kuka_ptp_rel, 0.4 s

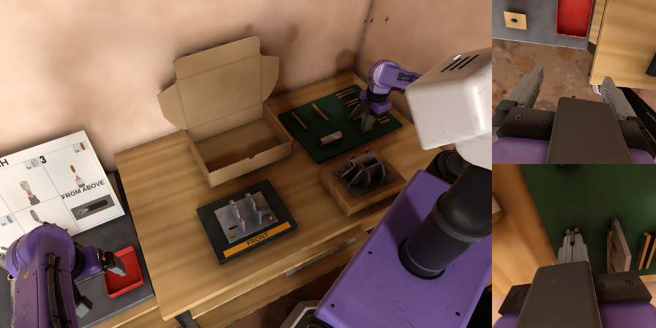R joints 93 105 81 109 -61 -102 -32, 359 -536 37, 0 0 -100, 93 -36 0, 5. L joints 155 47 15 96 -26 -77 10, 523 373 165, 10 -10 -99, -42 -90 5, 94. Torso joints 710. Base. Camera 104 313 860, 44 -43 -79, -74 -67 -4

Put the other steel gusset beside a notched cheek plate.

R: PTP_REL {A1 2.35, A2 -0.15, A3 6.03, A4 1.68, A5 7.94, A6 -11.27, A7 -2.63}
R: GRIP(0.5)
L: PTP_REL {A1 -0.06, A2 -0.02, A3 0.03, A4 -0.05, A5 0.02, A6 0.00, A7 -0.01}
